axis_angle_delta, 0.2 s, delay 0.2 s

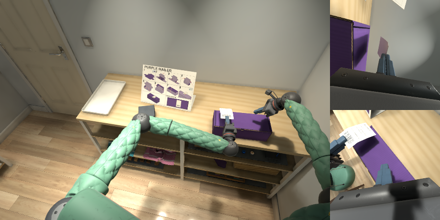R 992 -338 1020, 14 59 -80, 98 -21 2, 0. L 895 -185 1001, 96 27 0, 0 0 100, 0. Base. Camera 96 -190 1902, 60 32 -74, 40 -91 -7

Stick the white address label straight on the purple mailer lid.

right position: 3.0 2.2 0.0; rotation: -0.36 0.23 0.91 5.6; gripper: 0.0
left position: 3.2 -9.6 -2.1; rotation: 0.01 0.05 -1.00 2.2; gripper: 0.1
base: 0.0 0.0 0.0
